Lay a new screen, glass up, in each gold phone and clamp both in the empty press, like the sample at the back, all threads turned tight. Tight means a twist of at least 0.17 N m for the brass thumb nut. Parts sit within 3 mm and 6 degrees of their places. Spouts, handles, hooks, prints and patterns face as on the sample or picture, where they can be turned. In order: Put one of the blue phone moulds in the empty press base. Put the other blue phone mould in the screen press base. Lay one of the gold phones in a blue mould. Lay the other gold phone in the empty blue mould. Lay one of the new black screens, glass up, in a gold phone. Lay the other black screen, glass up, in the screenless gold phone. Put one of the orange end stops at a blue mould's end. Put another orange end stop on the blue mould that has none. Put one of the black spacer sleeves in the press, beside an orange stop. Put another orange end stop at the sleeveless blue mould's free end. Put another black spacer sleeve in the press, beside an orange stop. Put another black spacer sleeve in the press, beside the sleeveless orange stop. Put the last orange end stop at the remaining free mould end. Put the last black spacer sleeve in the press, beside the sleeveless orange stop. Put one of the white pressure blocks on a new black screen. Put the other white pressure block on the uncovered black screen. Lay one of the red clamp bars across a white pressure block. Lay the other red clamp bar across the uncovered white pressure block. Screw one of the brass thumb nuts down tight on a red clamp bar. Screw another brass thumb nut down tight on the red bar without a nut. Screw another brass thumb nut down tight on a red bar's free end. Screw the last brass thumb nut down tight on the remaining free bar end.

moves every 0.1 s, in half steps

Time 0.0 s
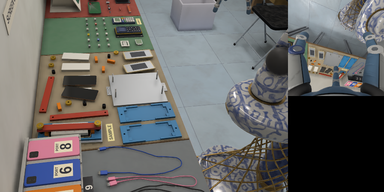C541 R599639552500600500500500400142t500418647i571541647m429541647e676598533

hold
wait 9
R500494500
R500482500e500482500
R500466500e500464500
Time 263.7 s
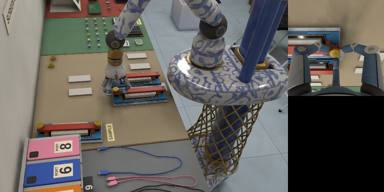C541 R482716493501600500406501533035t500474633i522513633m478513633e526586500

R500494500
R502482500
R495470506500496502500
R483460512500488502500
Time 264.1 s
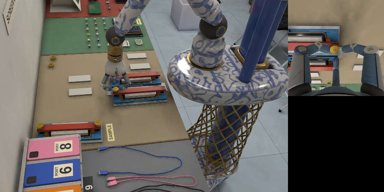C541 R481712494500600500405500531035t500475632i522513633m478513633e528583501

R457470526500462502500
R432488539502428502500
R417504550504408504500
R412510553504402504500
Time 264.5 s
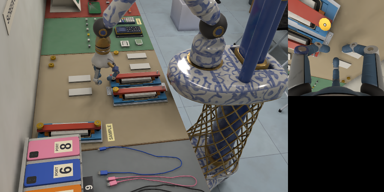C541 R466710502498600500403498475035t500475632i522513633m478513633e523586510

R412514551506402505500
R410514551505400507500
R412514553505400507500
R414514554506400505500
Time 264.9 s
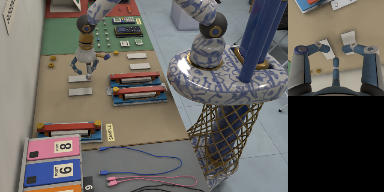C541 R446713514494600501447498415035t500475632i522513633m478513633e512596522

R412514551508400505500
R412514551509402507500
R414514552508414505500
R412514551508432505500
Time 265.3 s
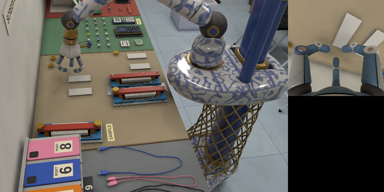C541 R426716525492600501514502401035t500475632i522513633m478513633e503611534

R415516550506458505500
R421518544502484502500
R440520532
R466526517
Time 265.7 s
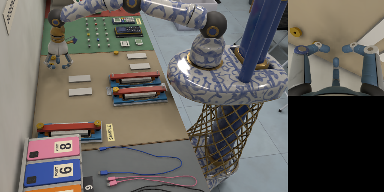C541 R411720534491600501526503404035t500475632i522513633m478513633e496633536

R486520503
hold
hold
hold
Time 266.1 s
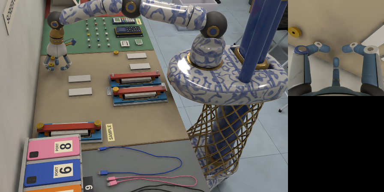C541 R410722534490600501526503403035t500475632i522513633m478513633e495638535

R500500500
B501495500
B503483500
B507468500
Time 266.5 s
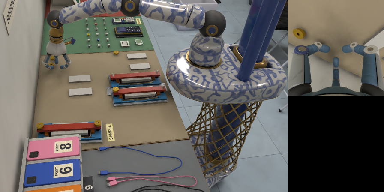C541 R409722538490599501526504403035t500475632i522513633m478513633e494638538

B509456499
B510452499
B509455500
B508463500
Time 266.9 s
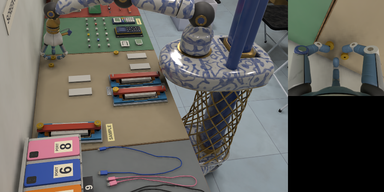C541 R401722558490599501526503403035t500475632i522513633m478513633e487638557

B505476500
hold
hold
hold
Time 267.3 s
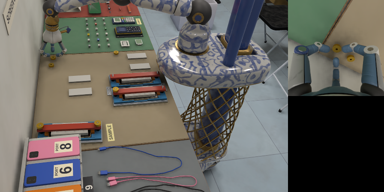C541 R399722561490599501526504403035t500475632i522513633m478513633e484638563

hold
hold
hold
R498506496
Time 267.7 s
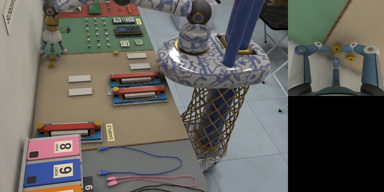C541 R399722561490599501526504403035t500475632i522513633m478513633e484638563

R497514492
R497516494502498500500
R500516498
R500514500500500500500
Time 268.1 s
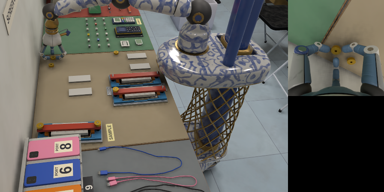C541 R399725560490599502527504404035t500475632i522513633m478513633e484641561

R500514500
R500512498
R500508500
hold
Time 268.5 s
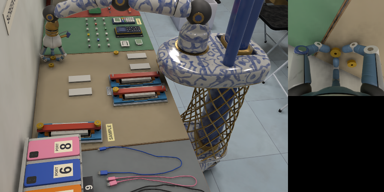C541 R399728560490600501526504404035t500475632i522513633m478513633e484643561

hold
R500500500t500502500i498498500m502498500
Rt500505500i496497500m504497500
Ri496497500m504497500
Rt500504500i496497500m505498500
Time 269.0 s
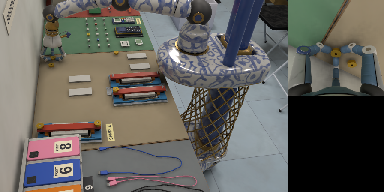C541 R399728560490599501526504404027t500478632i519511633m481511633e484643561

Rt500503500i496497500m505498500
Rt500503500
Rt500500499i498499498m502499498
Rt500502498i494497496m505497496
Rt500504496i491495494m508495494
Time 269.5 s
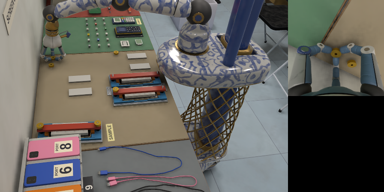C541 R399728560490600501526504404022t500480632i517509632m484509632e484643561

Rt500505496
Rt500505497
hold
Rt500503499i494497496m506497497
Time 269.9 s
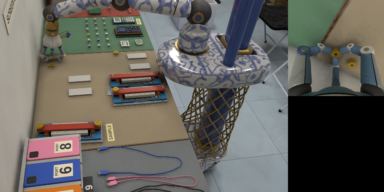C541 R399728560490599501526504404021t500481631i516509632m484508632e484643561

Rt500502499i495497497m505498497
hold
R500498500
R502488498
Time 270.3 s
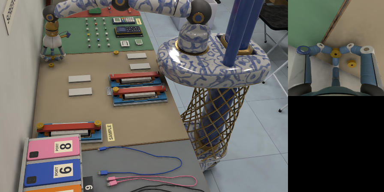C541 R399728560490599501526504404021t500480632i516509632m484508632e484643561

R508478497
R525476486
R545476474
R566474462
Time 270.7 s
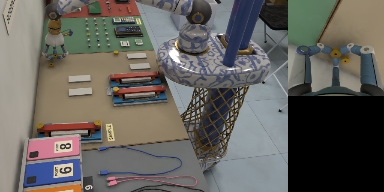C541 R403724558490599502526504404021t500480632i516508632m484508632e486629563

R583476456500494498500t500504498i494497496m506497497
R593480451500472498500i493496495m507497496
R595480451502452496500t500505498i492496495
R596480449505444494500
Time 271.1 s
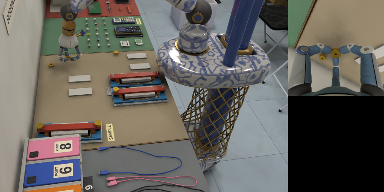C541 R424718547489599501544505410021t500480632i516508632m484508632e494607563

R594482447505442494500
R592482447503440494500
R594482449503440494500
R592482449503440492500
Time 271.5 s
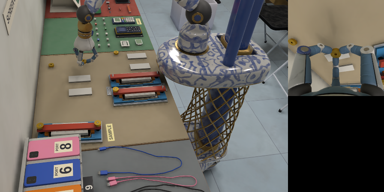C541 R445714537492600500578506438021t500480632i516509632m484508632e503594561

R592482449503440492500
R592482449503440492500
R592482447503442492500
R587486451501444492500
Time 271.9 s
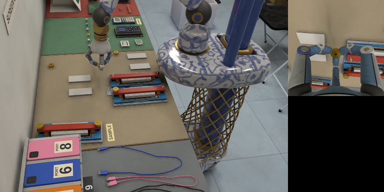C541 R465710526496600500597504478021t500480632i516509632m484508632e510586559

R579492456501450492500
R553502469501466494500
R528512483500482496500
R511512493500492496500
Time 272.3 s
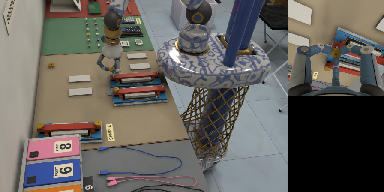C541 R478710519499600500600501504021t500480632i516509632m484508632e513584557

hold
R500500498
hold
hold
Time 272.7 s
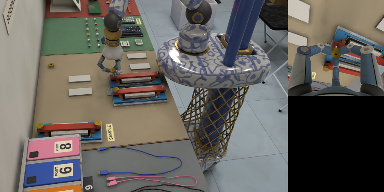C541 R478711519501600500600499505021t500480632i516509632m484508632e512584557

hold
R500502502498498502500
R500506502493498505500
R500506502491500507500t500505497i493495495
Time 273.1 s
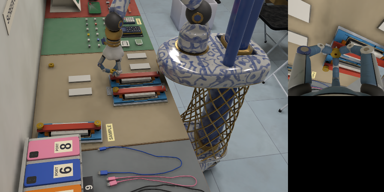C541 R478712519498600497600502506021t500480632i516509632m484508632e512584558

R500506502491500507500
R500506502493500505500
R500506500498500504500
R500506500
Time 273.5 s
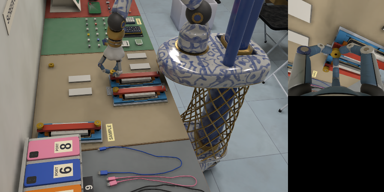C541 R478714519495600493600506506021t500481631i516508632m485508632e513584558

R502504500
R500504500
R500508500
R500508500
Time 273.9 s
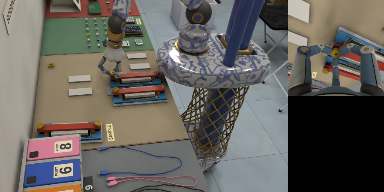C541 R478715519495600493600506506021t500481631i516508632m484508632e512584557

R500506500
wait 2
Rt500503498i494497497m505497497
Rt500501499i498499499m502499499
Rt500499500i501500500m500501500
Rt500499500i501501500m499501500
Rt500498500i502501500m499501500
Rt500498500i502501500m498501500
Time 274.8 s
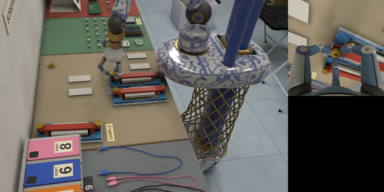C541 R478716519495600493600506506025t500478632i518509632m483510632e511585557

Rt500496500i504502500m497502500
Rt500498500i503501500m497502500
Rt500498500i502502500m497502500
hold
Rt500499501i501502501
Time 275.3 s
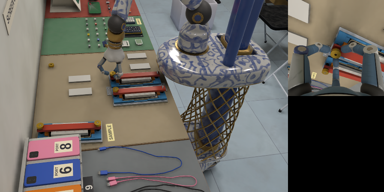C541 R478716519495600493600506506031t500476632i521511632m479512632e511585557

R500500500507500493500
R500500498511500487500t500504501i498499501m502499501
R500500498509500493500t500506500i496498500m504498500
R500498500504500498500
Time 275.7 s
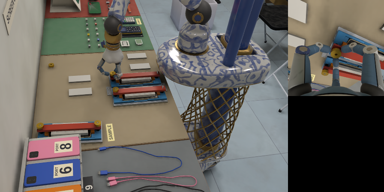C541 R478716519500600499600500506031t500477633i521512633m479512632e509587556

Rt500504500i495498500m504498500
Rt500498500i496498500m504498500
Rt500501498i497498498m503498498
R502500500t500505496i494496495m506497495
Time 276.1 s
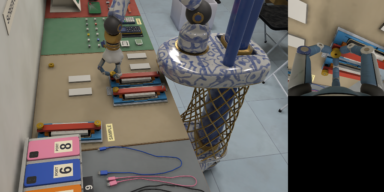C541 R478716519500600500600500506023t500479633i516509633m484509633e509587556

Rt500508495i491495493m509495493
Rm508496495
Rt500504498i495497497m504498498
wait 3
R500500500500548500500
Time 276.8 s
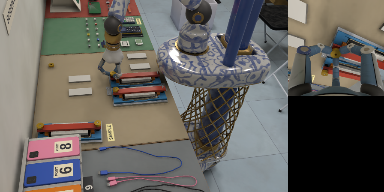C541 R478716519500600500600500506021t500480632i516509632m484509631e509587556

R500500500500596500500
R500498500500612500500i494497496m505497497
R500498500500612498500t500505497i493496495m506496496
R498500500500614498500i492495495m507496495
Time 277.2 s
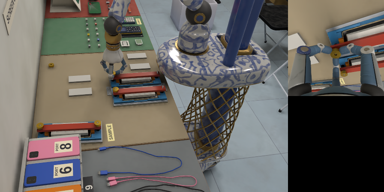C541 R478716519501600500574499433021t500480632i516509631m484509631e511585549

R498498500500614500500t500506497m508495495
R498498500500614500500
R500498500500612500500i491495494
R500498502500612500500
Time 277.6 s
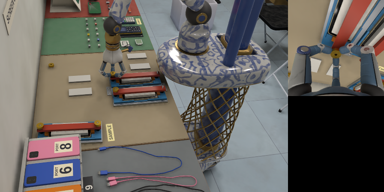C541 R478716519500600500497500400020t500481631i516508631m485509631e514583541

R500498502500614500500
R500498502500614500500
R500498502500612500500
R500498502500612498500
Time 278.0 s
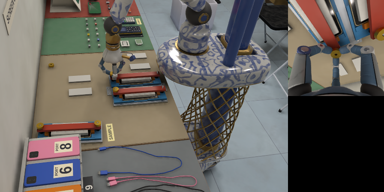C541 R478716519500600500421500438020t500481631i516509631m485509631e516583534

R500500502498612498500
R500500502500614500500
R500498502500614500500
R502498502500612500500
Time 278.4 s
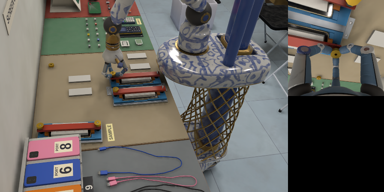C541 R478716519500600499402501520020t500481632i516508631m485508631e518583527

R502498502500612500500
R502498500500612500500m506495496
R502500500500612498500
R502500500500612498500e515512455
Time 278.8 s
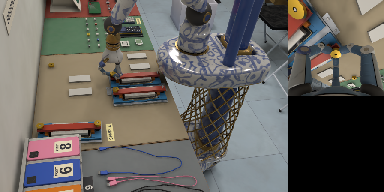C541 R478716520501600499452501588020t500480632i516508631m485508631e521585519

R502498500500612500500
R502498500500614500500
R502500500500614500500
R500500500502612498500
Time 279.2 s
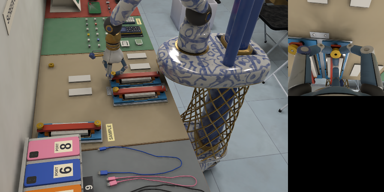C541 R478716519500600499536501593020t500480632i516508631m485508631e524587510

R500498500502612498500t500504498i493497496m505497497
R500498498500612500500t500502499i498499499m502499499
R500500498500606500500t500499500i501500500m500501500
R500500500500562500500t500498500i501500500m499500500
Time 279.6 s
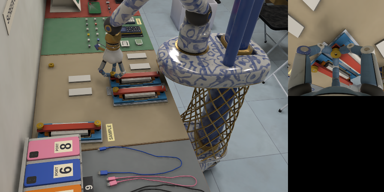C541 R478716519500600499594500535022t500480632i517509632m484509632e527592502

R500498500500508500500t500498500i501501500m498500500
R502498502500452500500t500497500i501501500m498500500
R502498500500410500500t500496499i503502499m497502499
R500498502500390500500t500498500m497502500
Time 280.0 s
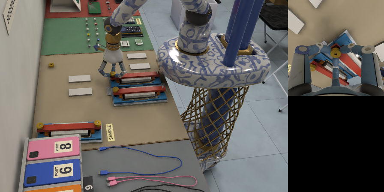C541 R478716519500600499581500559027t500476632i518510632m482509632e526590505

R500498502500384502500t500499500i503502500m497502500
R500498502500384502500m498502501
R500498502500384500500i501501501
R498498500500382500500t500500501
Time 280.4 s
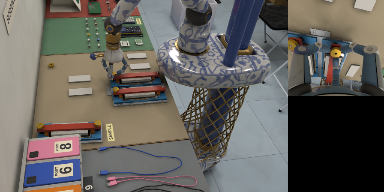C541 R478715520501600500504500600032t500475632i521512632m479512632e523586514

R498498500500384502500
R500500502500384502500m499501500
R500500500500384500500
R498500500500384500500
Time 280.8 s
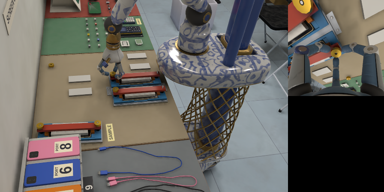C541 R478715520500600500425500566033t500475633i521512632m479512632e521584522

R498500500500384500500
R500498500500382500500
R500498500500384500500
R500500500500384500500
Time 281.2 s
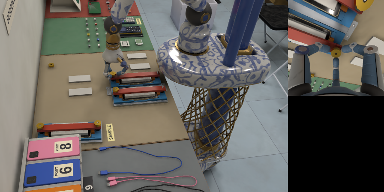C541 R478715519500600500400500493034t500475633i521512632m478513632e518582530

R500500500500384500500
R500500500500384500500
R500500500500384500500e489502529
R500500498500384500500
